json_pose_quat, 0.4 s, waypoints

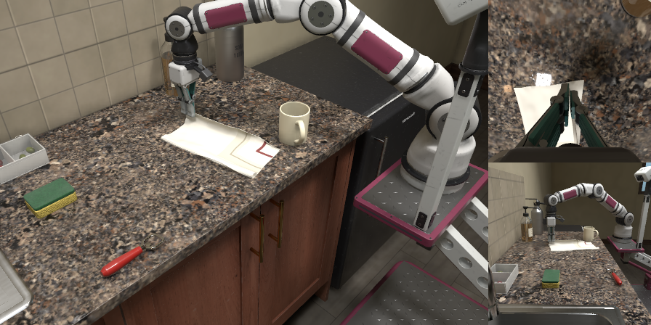R 893 339 47, 1 0 -100, 14 -99 0, 1. Camera 15 989 669, 57 -56 -60, -71 -71 -1
{"arm": {"position": [0.893, 0.339, 0.047], "rotation": [0.000, -0.998, -0.068, -0.003], "gripper": 0.001}}

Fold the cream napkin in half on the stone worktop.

{"arm": {"position": [0.898, 0.327, 0.025], "gripper": 0.020}}
